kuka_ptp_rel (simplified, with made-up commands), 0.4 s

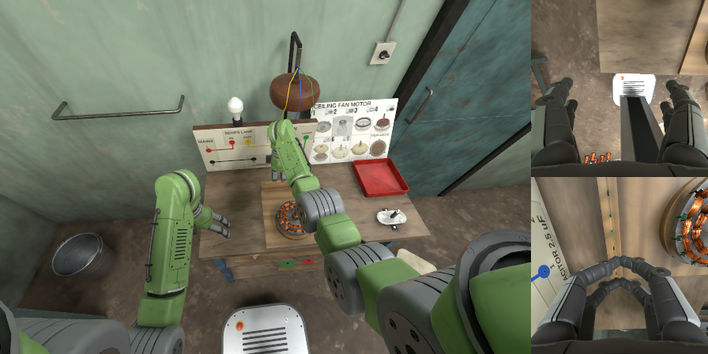R joints -8 30 31 33 142 114 -26, 634 -120 108, 1 0 -100, -100 6 -1, 0, tips 18 -4 146, 18 6 146, -18 5 146, -18 -5 146. L joints -7 -48 85 76 118 151 -145, 381 159 187, 0 0 -100, 0 -100 0, 126, tips 18 74 147, 18 -74 147, -18 -74 147, -18 74 147. Torso joints 788. Base. Camera 108 -8 826, 59 -6 -80, -11 -99 0

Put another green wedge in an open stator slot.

R: PTP_REL {A1 -4.75, A2 -18.54, A3 13.28, A4 12.66, A5 -6.82, A6 11.80, A7 8.93}
R: SET_thumb({thumb_x 0.0, thumb_y 1.3, thumb_z -0.8})
R: SET_index({index_x 0.0, index_y -1.7, index_z -1.7})
R: SET_middle({middle_x 0.0, middle_y -2.3, middle_z -1.7})
R: SET_ring({ring_x 0.0, ring_y 2.0, ring_z -1.9})
L: PTP_REL {A1 -0.02, A2 0.14, A3 -0.03, A4 -0.13, A5 0.00, A6 -0.01, A7 0.02}
